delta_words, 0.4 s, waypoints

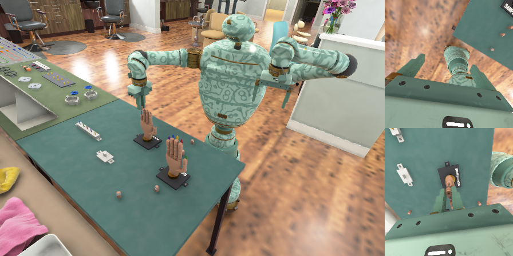R -212 545 921, 0 100 0, 59 0 81, 14. L 348 406 792, 1 100 0, -93 1 37, 110. Base. Camera 749, 4 58 81, 100 -7 0

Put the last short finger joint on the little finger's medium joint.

R down 7 away 1 close 2 L right 0 B500500500
